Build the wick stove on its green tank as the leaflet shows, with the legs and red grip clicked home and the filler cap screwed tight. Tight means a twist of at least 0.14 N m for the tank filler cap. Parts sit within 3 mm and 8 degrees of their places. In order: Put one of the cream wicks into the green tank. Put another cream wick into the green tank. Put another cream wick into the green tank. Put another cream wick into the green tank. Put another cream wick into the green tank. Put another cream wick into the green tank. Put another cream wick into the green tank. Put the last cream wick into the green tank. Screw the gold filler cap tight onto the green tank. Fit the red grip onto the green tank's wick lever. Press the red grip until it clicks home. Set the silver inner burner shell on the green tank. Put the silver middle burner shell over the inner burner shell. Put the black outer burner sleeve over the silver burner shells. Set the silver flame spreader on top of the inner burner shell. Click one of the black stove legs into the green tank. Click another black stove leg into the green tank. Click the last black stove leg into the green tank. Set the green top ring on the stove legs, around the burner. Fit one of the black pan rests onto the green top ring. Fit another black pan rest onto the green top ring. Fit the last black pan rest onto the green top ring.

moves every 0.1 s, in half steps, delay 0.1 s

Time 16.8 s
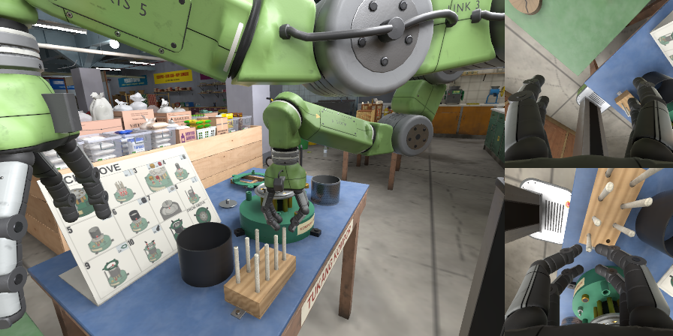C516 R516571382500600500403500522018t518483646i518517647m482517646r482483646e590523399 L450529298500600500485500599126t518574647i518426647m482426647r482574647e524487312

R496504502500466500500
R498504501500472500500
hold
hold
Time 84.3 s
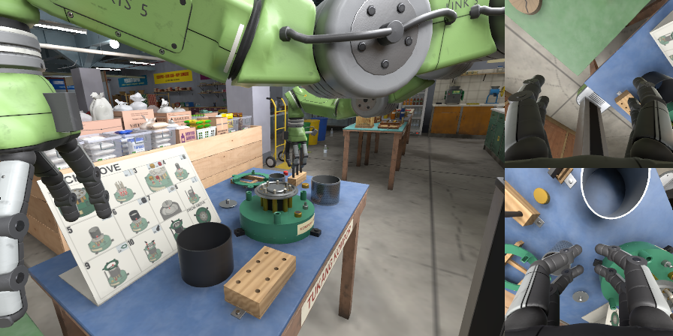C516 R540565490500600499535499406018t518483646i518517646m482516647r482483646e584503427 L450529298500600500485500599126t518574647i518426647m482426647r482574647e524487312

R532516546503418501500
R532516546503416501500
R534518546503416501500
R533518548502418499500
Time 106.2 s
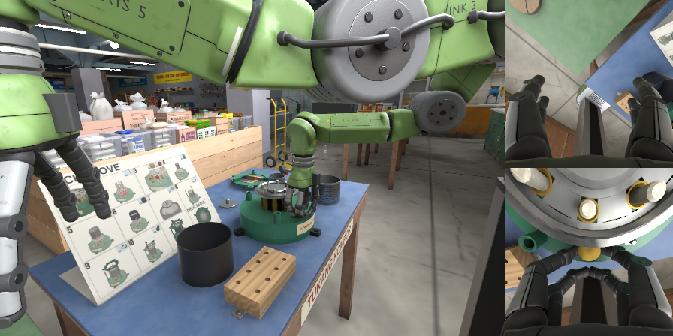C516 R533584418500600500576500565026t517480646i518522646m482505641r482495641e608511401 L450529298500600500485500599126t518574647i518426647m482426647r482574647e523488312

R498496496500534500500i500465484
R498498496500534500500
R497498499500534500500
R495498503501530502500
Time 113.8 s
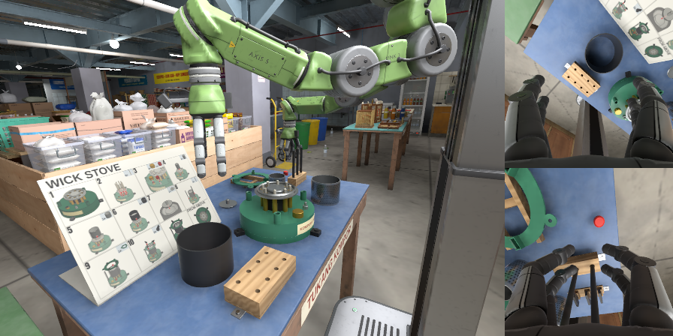C516 R544577563501600499570500571040t518472647i518528646m482527647r482472647e597500508 L476529372500600500484500599126t518574647i518426647m482426647r482574647e549488387

R499574528
R500552521
R501526511502498504500
R501508502
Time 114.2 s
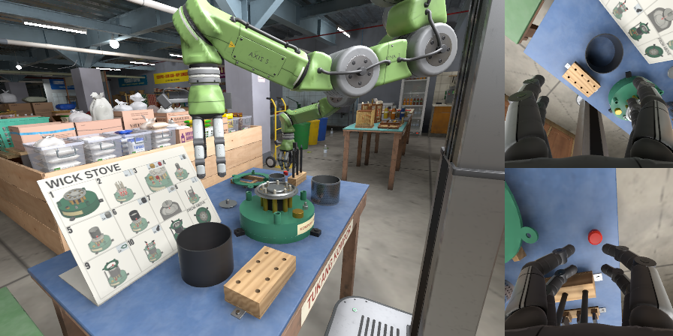C516 R543591569501600499568500573040t518472647i518528646m482528647r482472647e592500516 L476529372500600500484500599126t518574647i518426647m482426647r482574647e549488387

hold
hold
hold
hold
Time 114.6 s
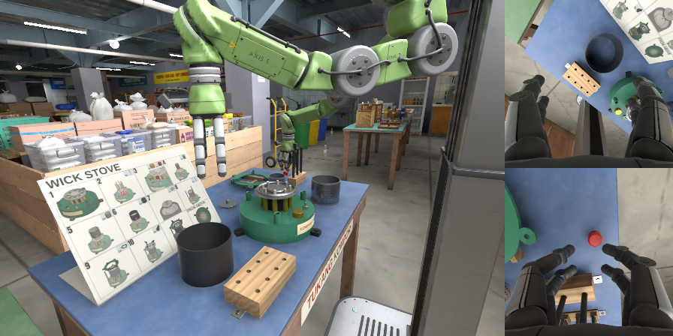C516 R543591569499600500568500574040t518472647i518528646m482528647r482472647e592500516 L477529372500600500484500599126t518574647i518426647m482426647r482574647e549488387

hold
hold
hold
R505502509499500498500
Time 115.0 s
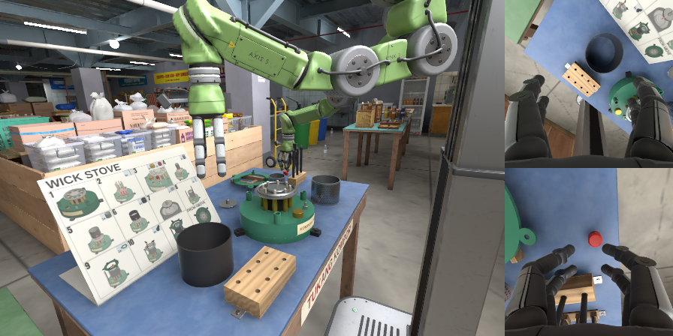C516 R543591569499600500568500574040t518472647i518528646m482528647r482472647e592500516 L476529372500600500484500599126t518574647i518426647m482426647r482574647e549488387

R505508518
R504520516502500499500
R506534506
R504534500
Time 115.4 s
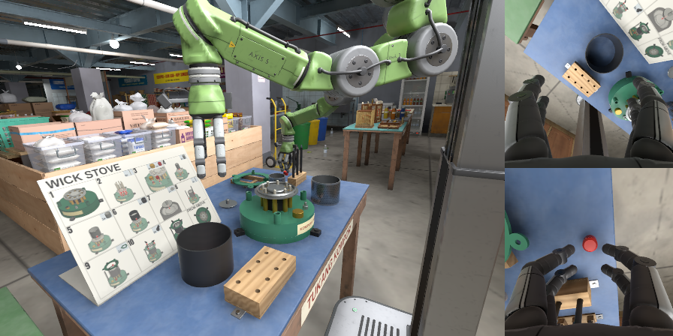C516 R543595571501600500568500574040t518472647i518528646m482528647r482472647e590499519 L476529372500600500484500599126t518574647i518426647m482426647r482574647e549488387

R502524499
R501512497
hold
R502498499
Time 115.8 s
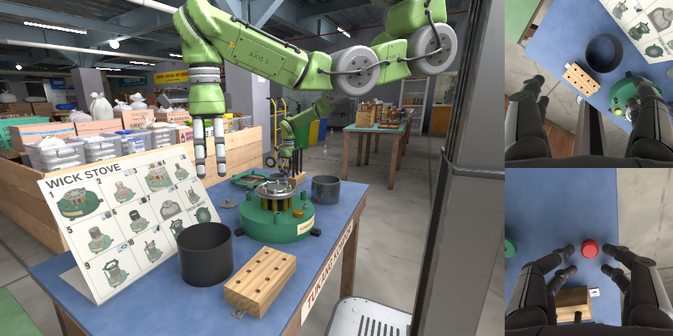C516 R543600571501600500568499574040t518472647i518528646m482528647r482472647e588498522 L476529372500600500484500599126t518574647i518426647m482426647r482574647e549488387

hold
Rt500504500i500498501m500497500r500503500
Rt500509500i500492501m500491500r500509500
Rt500513500i500488500m500488500r500512500
Rt500512500i500487500m500487500r500513500
Rt500504498i500494498m500495498r500505498
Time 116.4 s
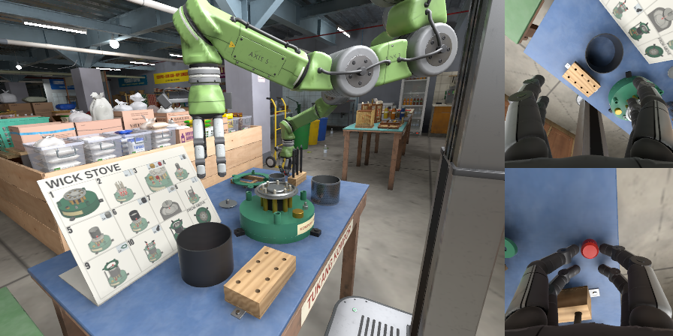C516 R543600572500600500568499574025t518481647i518521647m482520647r482480647e588498522 L476529372500600500484500599126t518574647i518426647m482426647r482574647e549488387

Rt500506496i500489495m500492496r500508496
Rt500510495i500483492m500489494r500511494
Rt500512495m500489495r500511495
R502494499t500513495i500484494
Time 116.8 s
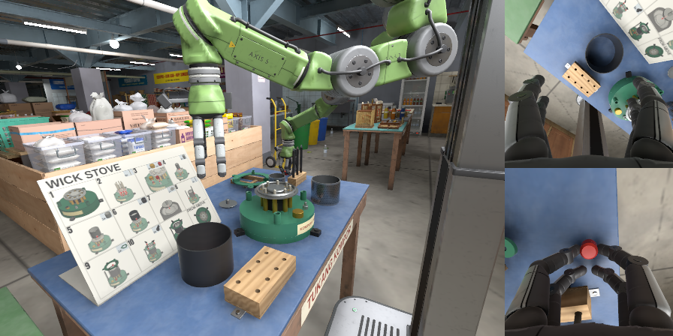C516 R543600571500600500568499574020t518482646i518518646m482509643r482491643e588498522 L476529372500600500484500599126t518574647i518426647m482426647r482574647e549488387

R498474496
R489454492500498500500m500496499r500504499
R464444471500494500500t500512496
R441442448500492500500
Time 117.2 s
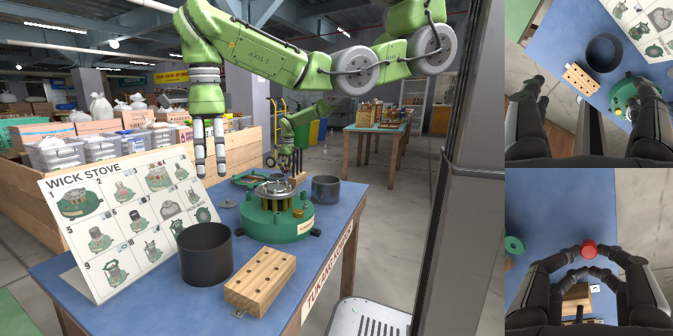C516 R542595571500600501567499574020t518483646i518518646m482506642r482494642e589499519 L476529372500600500484500599126t518574647i518426647m482426647r482574647e549488387

R433448420498490501500
R440454400497490499500
R456460383499488498500
R470460376500488500500
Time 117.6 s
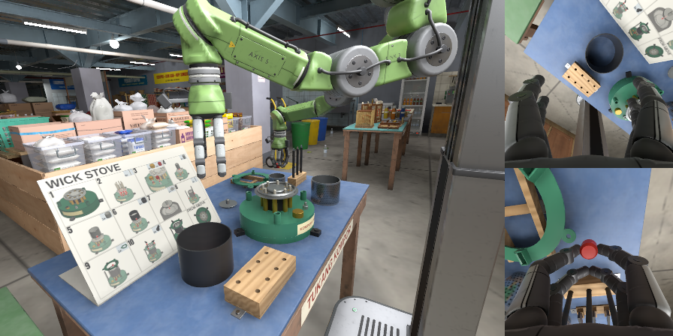C516 R529584556500600501562499578020t518483646i518518646m482506643r482494643e587499510 L476529372500600500484500599126t518574647i518426647m482426647r482574647e549488387

R486464372498488501500
R496464369497488499500
R505468368497488499500
R508470371497488499500
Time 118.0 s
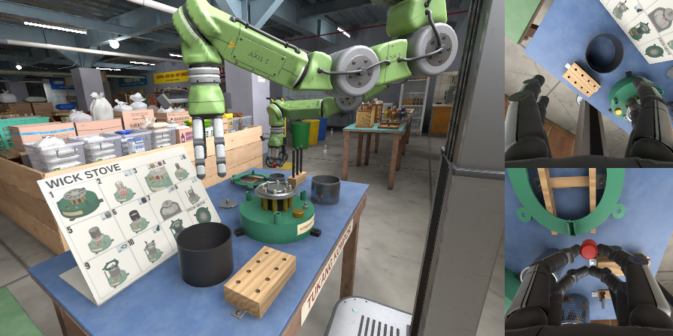C516 R525576530500600501555499583020t518483646i518518646m482506643r482494643e593503495 L476529372500600500484500599126t518574647i518426647m482426647r482574647e549488387

R515470370497488499500
R516470369497488499500
R522472371497488499500e536494461 Le498502501
R526472370497488499500
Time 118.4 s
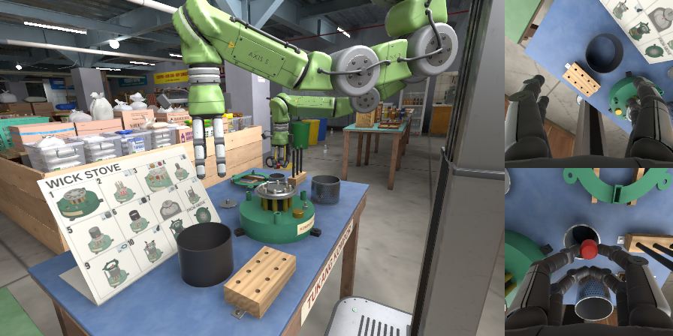C516 R527570503500600501548499588020t518483646i518518646m482506643r482494643e602505484 L476529372500600500484500599126t518574647i518426647m482426647r482574647e549488387

R528474370499488498500
R531476370499488498500
R532478372497488499500
R533480371497488499500
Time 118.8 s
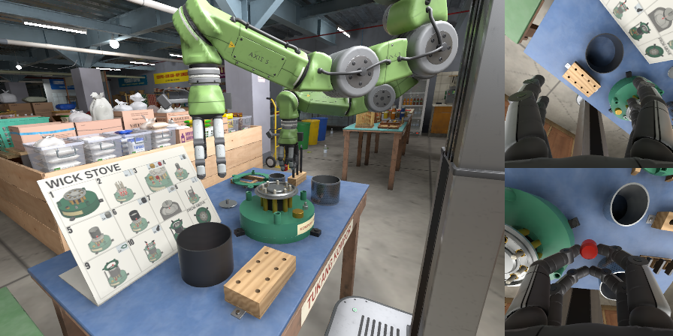C516 R532564476500600502540499592020t518483646i518518646m482506643r482494643e609504477 L476529372500600500484500599126t518574647i518426647m482426647r482574647e549488387

R536484372497488499500
R536488372497488499500
R537500378497488499500
R535514391497490499500
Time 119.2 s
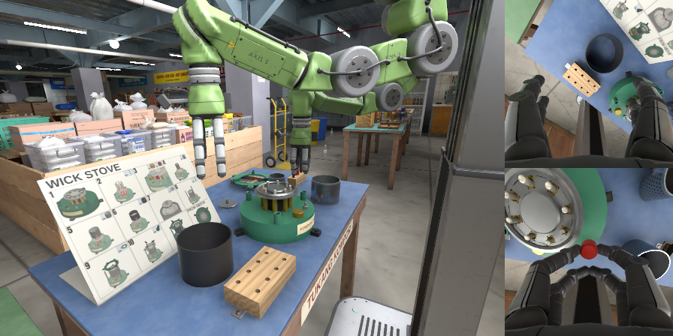C516 R539560450500600501532499595020t518483646i518518646m482506643r482494643e612503472 L476529372500600500484500599126t518574647i518426647m482426647r482574647e549488387

R526538425497492499500
R515560460
R508564485
R504552495
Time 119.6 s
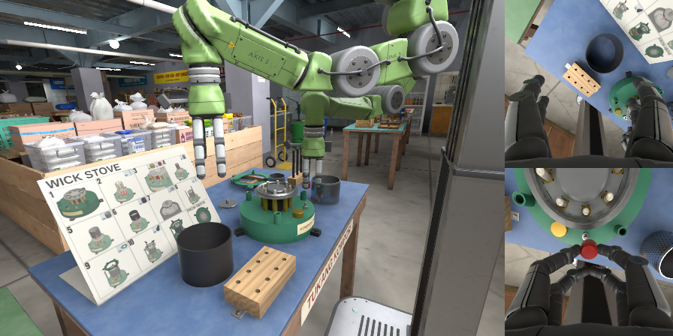C516 R544567433500600501526499596020t518483646i518518646m482506643r482494643e612506469 L476529372500600500484500599126t518574647i518426647m482426647r482574647e549488387

R503532501
hold
hold
hold
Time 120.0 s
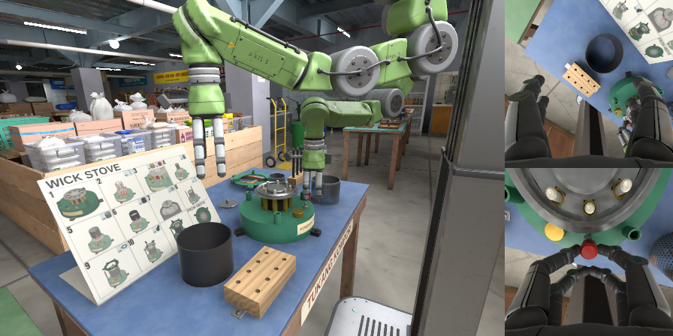C516 R544575432501600500526500596020t518483646i518518646m482506643r482494643e611508469 L476529372500600500484500599126t518574647i518426647m482426647r482574647e549488387

hold
R498502501498500501500
R496506500496500502500
R497512499
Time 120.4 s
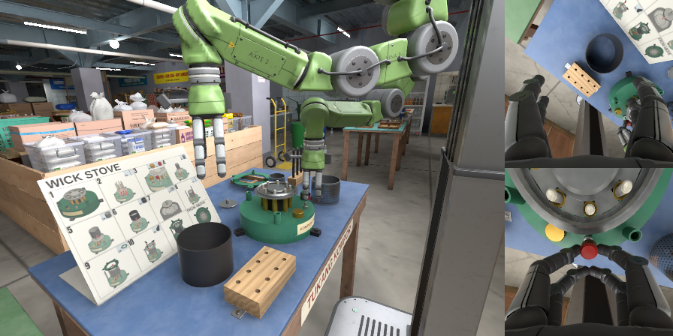C516 R543575432500600499526501596020t518483646i518518646m482506643r482494643e611508469 L476529372500600500484500599126t518574647i518426647m482426647r482574647e549488387

R502518499
R502522499
R502520499
R503512501t500513495i500485495
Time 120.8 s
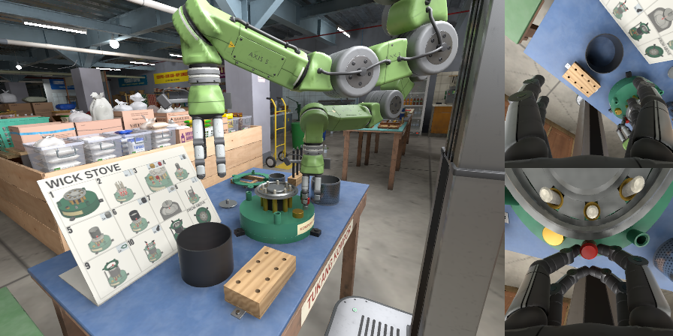C516 R543579432500600499526501596020t518483646i518518646m482506643r482494643e611509469 L476529372500600500484500599126t518574647i518426647m482426647r482574647e549488387

hold
hold
hold
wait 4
Rt500506498i500491498m500498499r500502499
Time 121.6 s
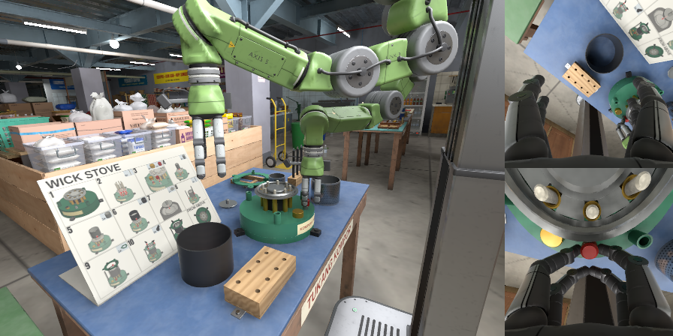C516 R543580432500600499526501596020t518483646i518519646m482506643r482494643e611510469 L476529372500600500484500599126t518574647i518426647m482426647r482574647e549488387

Rt500499500i500499500m500499500r500501500
Ri500501500m500501500r500499500
Rt500499500i500501500m500502500r500498500
Rt500499500i500502500m500503500r500497500
Rt500497500i500502500m500503500r500497500
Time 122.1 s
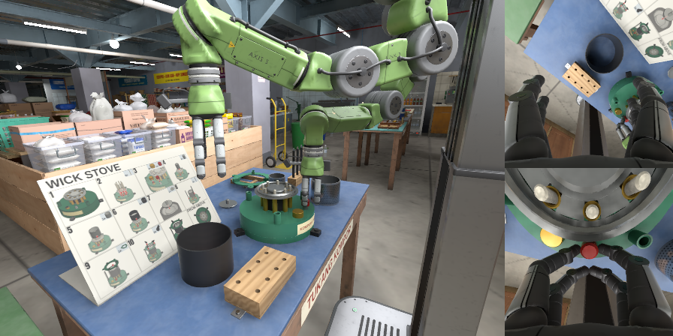C516 R543580432500600499526501596024t518481647i518521647m482508643r482492643e611510469 L476529372500600500484500599126t518574647i518426647m482426647r482574647e549488387

Rt500492500i500508499m500513502r500487502
Ri500507500m500515503r500485503
Ri500503500m500513503r500487503
Rm500508502r500492502
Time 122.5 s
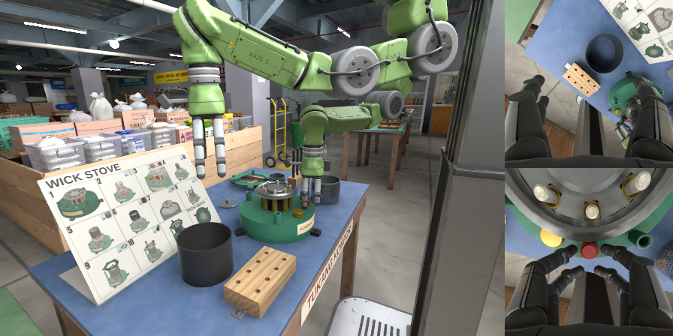C516 R543580432500600499526501596036t518475647i518527647m482518645r482482645e611510469 L476529372500600500484500599126t518574647i518426647m482426647r482574647e549488387

hold
hold
R505490502
R505472502502500499500m500501500r500499500
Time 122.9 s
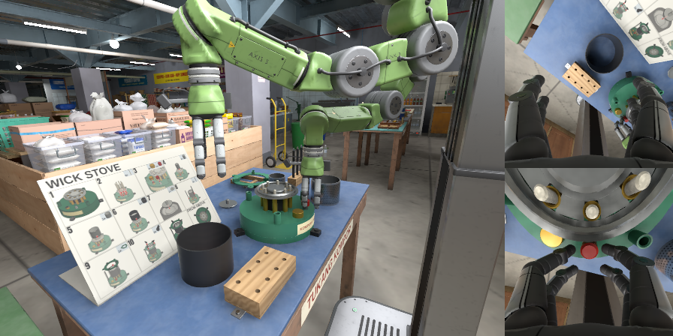C516 R543580432500600499526501596038t518473647i518527647m482526646r482474646e611510469 L476529372500600500484500599126t518574647i518426647m482426647r482574647e549488387

R502464495
R498468479
R496486471
R492502468
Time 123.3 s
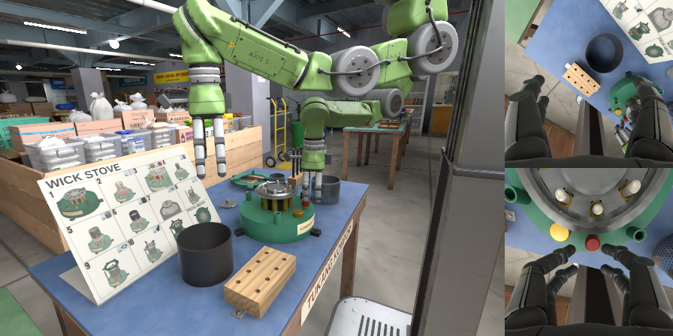C516 R543574430500600499526501596038t518473647i518527647m482527646r482473647e611508468 L476529372500600500484500599126t518574647i518426647m482426647r482574647e549488387

R495516478
R499520489
R504520498
R505524502500500500500
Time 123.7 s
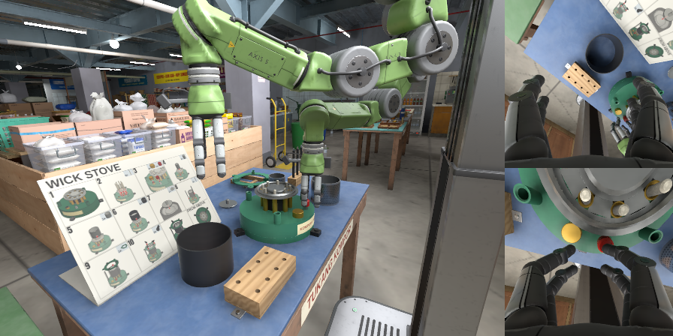C516 R541576425500600500527500596039t518473647i518528646m482527646r482473647e607508465 L476529372500600500484500599126t518574647i518426647m482426647r482574647e549488387

R505524504
R504522503
Ri500499503
Ri500499504
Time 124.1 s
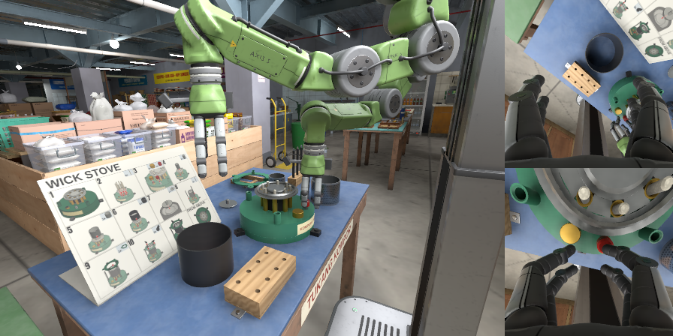C516 R541577426499600501527499596039t518473647i518528644m482527646r482473647e607508465 L477529372500600500484500599126t518574647i518426647m482426647r482574647e549488387

hold
R505514504 L498500505t500494500i500506500m500506500r500494500
R505500504i500498504 L498504513t500489500i500511500m500511500r500489500
R504484507 L496506522t500489500i500512500m500512500r500488500
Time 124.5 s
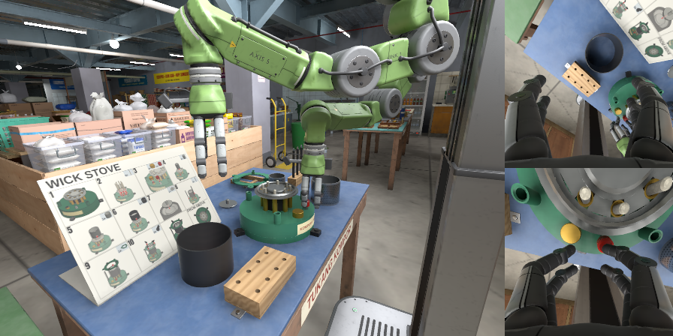C516 R541576426499600502527499596038t518473647i518527646m482527646r482473647e607508465 L477529373500600500484500599124t518570647i518430647m482430647r482570647e549489387

R504466512i500499503 L496508531t500491500i500511500m500511500r500489500
R501448536497504499500i500499500 L498508539t500494500i500511500m500511500r500489500
R502444572498510501500i500500498 L500510547t500495500i500511500m500511500r500489500
R502448598500514500500 L501514554t500495500i500504500m500504500r500496500
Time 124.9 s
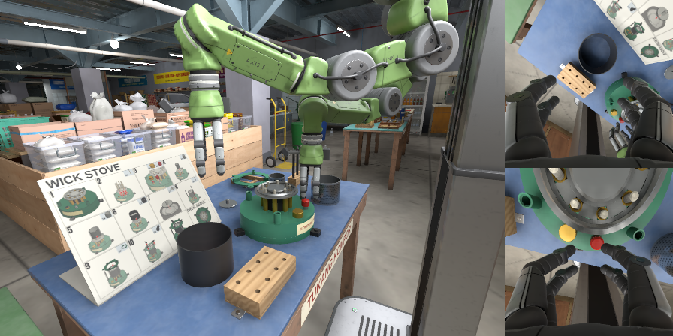C516 R541567433500600500530500595037t518473647i518526648m482527646r482473647e610506469 L475532380500600500484500599095t518557647i518447647m482447647r482553647e549491389

R503456616502516499500 L499514557t500493500i500504500m500504500r500496500
R500462624502518499500 L496516556t500498500i500501500m500501500r500499500
R501466626502518499500 L498516556500498500500t500497501i500513500m500513500r500487500
R503466625502518499500 L501518556t500501500i500501500m500501500r500499500
